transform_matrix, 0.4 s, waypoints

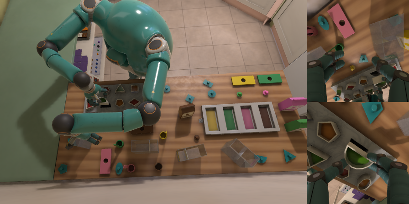R 385 67 947, 0 1 -100, 98 -19 0, 40, tips 0 -29 145, 12 27 146, -12 29 146. L 545 222 1045, -1 1 -100, 15 -99 -1, 58, tips 0 38 146, 12 -37 147, -12 -36 146. Base. Camera 433 573 1841, -24 -27 -93, -64 77 -6
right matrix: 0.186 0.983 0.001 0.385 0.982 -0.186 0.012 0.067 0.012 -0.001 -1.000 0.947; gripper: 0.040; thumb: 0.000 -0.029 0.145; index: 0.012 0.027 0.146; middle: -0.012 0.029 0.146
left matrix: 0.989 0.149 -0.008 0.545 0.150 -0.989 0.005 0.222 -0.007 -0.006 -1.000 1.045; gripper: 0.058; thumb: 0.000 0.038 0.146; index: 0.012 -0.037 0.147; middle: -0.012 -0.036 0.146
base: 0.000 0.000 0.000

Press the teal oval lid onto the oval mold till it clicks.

right matrix: 0.178 0.984 0.001 0.385 0.984 -0.178 0.012 0.069 0.012 -0.001 -1.000 0.939; gripper: 0.025; thumb: 0.000 -0.014 0.141; index: 0.012 0.015 0.143; middle: -0.012 0.016 0.143
left matrix: 0.892 0.451 -0.016 0.561 0.452 -0.892 0.008 0.255 -0.011 -0.014 -1.000 1.035; middle: -0.012 -0.037 0.146
